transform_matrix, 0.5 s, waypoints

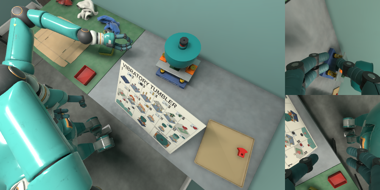R 297 -40 288, 1 -1 -100, -100 9 -1, 53, tips 0 -36 145, 12 34 147, -12 34 147. L 647 244 137, 83 -30 -47, 44 -15 88, 13, tips 0 16 145, 12 -14 147, -12 -14 147. Base. Camera 509 -284 728, 8 34 -94, 87 -49 -10
right matrix: -0.088 -0.996 0.006 0.297 -0.996 0.088 -0.008 -0.040 0.008 -0.006 -1.000 0.288; gripper: 0.053; thumb: 0.000 -0.036 0.145; index: 0.012 0.034 0.147; middle: -0.012 0.034 0.147
left matrix: 0.332 0.443 0.833 0.647 0.943 -0.145 -0.298 0.244 -0.011 0.884 -0.466 0.137; gripper: 0.013; thumb: 0.000 0.016 0.145; index: 0.012 -0.014 0.147; middle: -0.012 -0.014 0.147
base: 0.000 0.000 0.000

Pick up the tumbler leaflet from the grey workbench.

right matrix: -0.088 -0.996 0.005 0.299 -0.996 0.088 -0.007 -0.041 0.007 -0.006 -1.000 0.287; index: 0.012 0.036 0.147; middle: -0.012 0.036 0.147
left matrix: 0.331 0.444 0.833 0.647 0.943 -0.146 -0.298 0.244 -0.011 0.884 -0.467 0.138; thumb: 0.000 0.016 0.146; index: 0.012 -0.015 0.147; middle: -0.012 -0.015 0.147
base: 0.052 -0.085 0.101
